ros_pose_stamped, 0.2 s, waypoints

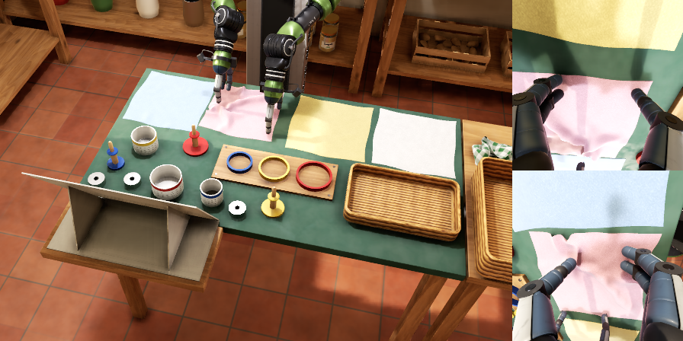R 388 -96 39, 17 0 -98, -98 0 -17, 64, tips 0 -40 145, 12 42 147, -12 41 147. L 448 88 25, 0 0 -100, 100 0 0, 99, tips 0 59 145, 12 -58 147, -12 -58 147. Base. Camera 1642 294 1187, -63 -13 -76, -23 97 1
right_pose: {position: {x: 0.3876, y: -0.0958, z: 0.0389}, orientation: {x: -0.704, y: 0.705, z: -0.061, w: 0.063}}
right_gripper: {position: 0.0645}
right_thumb: {thumb_x: 0.0000, thumb_y: -0.0400, thumb_z: 0.1452}
right_index: {index_x: 0.0115, index_y: 0.0422, index_z: 0.1467}
right_middle: {middle_x: -0.0115, middle_y: 0.0408, middle_z: 0.1466}
left_pose: {position: {x: 0.4484, y: 0.0881, z: 0.0254}, orientation: {x: -0.707, y: -0.707, z: 0.000, w: 0.001}}
left_gripper: {position: 0.0992}
left_thumb: {thumb_x: 0.0000, thumb_y: 0.0588, thumb_z: 0.1454}
left_index: {index_x: 0.0115, index_y: -0.0575, index_z: 0.1468}
left_middle: {middle_x: -0.0115, middle_y: -0.0577, middle_z: 0.1468}
base: {forward: 0.0000, left: 0.0000, turn_left: 0.000}

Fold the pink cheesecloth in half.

right_pose: {position: {x: 0.4027, y: -0.1011, z: 0.0346}, orientation: {x: -0.706, y: 0.707, z: -0.031, w: 0.032}}
right_gripper: {position: 0.0737}
right_thumb: {thumb_x: 0.0000, thumb_y: -0.0461, thumb_z: 0.1453}
right_index: {index_x: 0.0115, index_y: 0.0443, index_z: 0.1465}
right_middle: {middle_x: -0.0115, middle_y: 0.0450, middle_z: 0.1465}
left_pose: {position: {x: 0.4241, y: 0.0798, z: 0.0243}, orientation: {x: -0.705, y: -0.709, z: 0.000, w: -0.002}}
left_gripper: {position: 0.1002}
left_thumb: {thumb_x: 0.0000, thumb_y: 0.0594, thumb_z: 0.1453}
left_index: {index_x: 0.0115, index_y: -0.0579, index_z: 0.1466}
left_middle: {middle_x: -0.0115, middle_y: -0.0581, middle_z: 0.1467}
base: {forward: -0.0002, left: 0.0001, turn_left: 0.000}
